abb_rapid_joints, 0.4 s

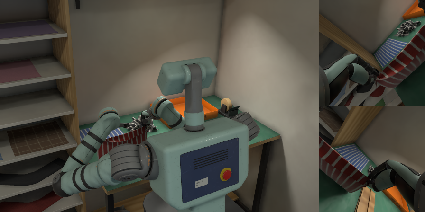R joints 54 12 -30 121 66 -154 109, 497 -41 195, 18 0 -98, 98 0 18, 0, tips 13 35 103, 17 46 105, 3 44 105. L joints 48 40 -22 132 75 -134 101, 496 168 195, 17 0 -99, -99 0 -17, 0, tips 10 -36 102, 18 -38 104, 7 -45 106. Torso joints 196. Base. Camera -784 619 1013, 78 -44 -44, -48 -87 2
T_ROB_R: MoveAbsJ [54.1,11.8,-29.9,121.0,65.9,-153.8,109.3], vmax, fine, tool0;
T_ROB_R: g_MoveTo 0.0;
T_ROB_R: Set_thumb [13.2,34.6,102.8];
T_ROB_R: Set_index [17.5,46.4,104.5];
T_ROB_R: Set_middle [3.4,44.3,104.5];
T_ROB_L: MoveAbsJ [47.7,40.2,-22.2,131.8,75.5,-134.3,100.7], vmax, fine, tool0;
T_ROB_L: g_MoveTo 0.0;
T_ROB_L: Set_thumb [9.6,-35.7,102.4];
T_ROB_L: Set_index [17.9,-38.5,104.3];
T_ROB_L: Set_middle [6.9,-44.6,106.3];
Set_torso [196.2];
Set_base [0.0,0.0,0.0];

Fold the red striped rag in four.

T_ROB_R: MoveAbsJ [58.9,10.5,-26.3,119.4,77.3,-164.8,117.1], vmax, fine, tool0;
T_ROB_R: Set_thumb [14.3,43.8,99.4];
T_ROB_R: Set_index [17.0,38.6,101.4];
T_ROB_R: Set_middle [3.7,41.4,103.1];
T_ROB_L: MoveAbsJ [53.6,41.5,-21.0,129.9,84.0,-139.3,105.0], vmax, fine, tool0;
T_ROB_L: Set_thumb [15.7,-56.8,92.2];
T_ROB_L: Set_index [15.3,-23.1,95.8];
T_ROB_L: Set_middle [4.4,-32.4,99.9];
